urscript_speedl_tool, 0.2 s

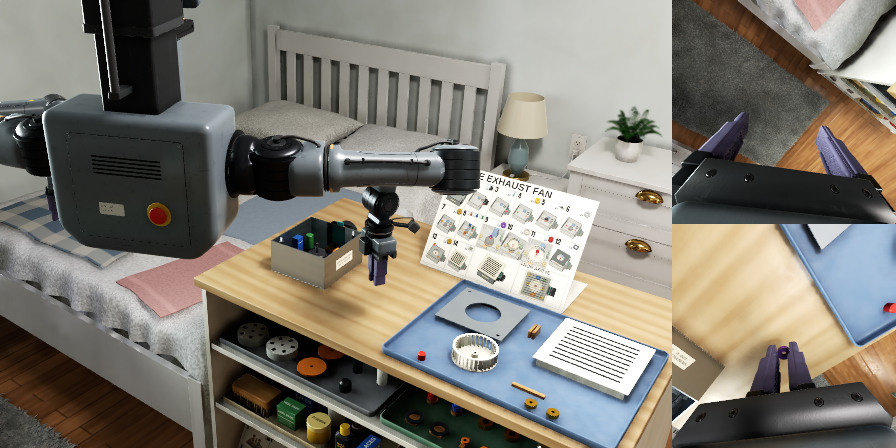R 116 895 1540, 0 100 0, 42 0 -91, 16. L -672 823 1709, 0 100 1, 98 0 -22, 94. Base. Camera 1004, 1 44 90, 100 -2 0

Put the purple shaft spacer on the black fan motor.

speedl(in_tool([-0.028, -0.226, -0.048, 0.00, 0.00, 0.19]), a=5) # right
rq_move(255) # right
speedl(in_tool([0.000, 0.000, 0.000, 0.00, 0.00, 0.00]), a=5) # left
rq_move(0) # left
set_base([0.000, 0.000, 0.00])
